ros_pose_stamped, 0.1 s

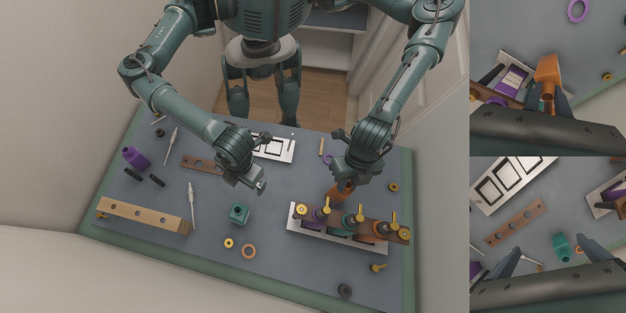R 561 -181 182, 0 0 -100, 71 71 0, 110. L 620 101 134, 26 0 -97, 0 100 0, 24. Base. Camera 756 -176 783, -40 -2 -91, 16 98 -9
right_pose: {position: {x: 0.5605, y: -0.1815, z: 0.1816}, orientation: {x: 0.382, y: 0.924, z: 0.000, w: 0.001}}
right_gripper: {position: 0.1100}
left_pose: {position: {x: 0.6204, y: 0.1008, z: 0.1344}, orientation: {x: 0.002, y: 0.991, z: 0.001, w: 0.132}}
left_gripper: {position: 0.0240}
base: {forward: 0.0000, left: 0.0000, turn_left: 0.000}

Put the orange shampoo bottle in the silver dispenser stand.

right_pose: {position: {x: 0.5602, y: -0.1815, z: 0.1819}, orientation: {x: 0.382, y: 0.924, z: 0.000, w: 0.001}}
left_pose: {position: {x: 0.6150, y: 0.0962, z: 0.1724}, orientation: {x: -0.016, y: 0.991, z: 0.003, w: 0.132}}
left_gripper: {position: 0.0181}
base: {forward: 0.0000, left: 0.0001, turn_left: 0.000}
